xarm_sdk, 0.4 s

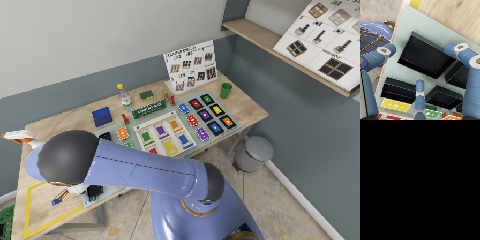R 324 412 51, -1 -1 -100, 100 -6 -1, 86, tips 0 -51 146, 44 26 146, -44 26 146. Base. Camera 5 117 779, 52 -28 -81, -47 -88 0
arm.set_servo_cartesian([323.7, 412.1, 51.4, -179.4, 0.4, 86.5])
arm.set_gripper_position(516)
arm.move_thumb(0.0, -51.0, 146.0)
arm.move_index(44.3, 25.8, 146.3)
arm.move_middle(-44.3, 25.8, 146.3)
base.move(0.0, 0.0, 0.0)

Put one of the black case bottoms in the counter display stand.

arm.set_servo_cartesian([325.5, 414.5, 33.7, -179.4, 0.4, 87.0])
arm.set_gripper_position(517)
arm.move_thumb(0.0, -51.2, 146.0)
arm.move_index(44.6, 26.0, 146.3)
arm.move_middle(-44.6, 26.0, 146.3)
